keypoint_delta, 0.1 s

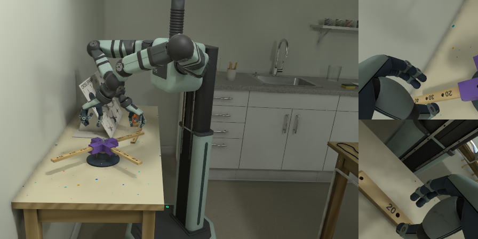R -184 566 1586, 0 100 0, 100 0 -6, 37, tips 13 14 104, 20 64 106, 6 64 105, -9 34 56. L -311 432 1194, 0 100 -1, 98 0 -18, 34, tips 12 -16 104, 20 -63 106, 5 -63 105, -8 -34 56. Base. Camera 620, 2 31 95, 100 -7 0

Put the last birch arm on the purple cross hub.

R505511497494499501503500500t500500500i500500500m500500500r500500499 L500500500505500499496500501t500500500i500500500m500500500r500500499 B500500500
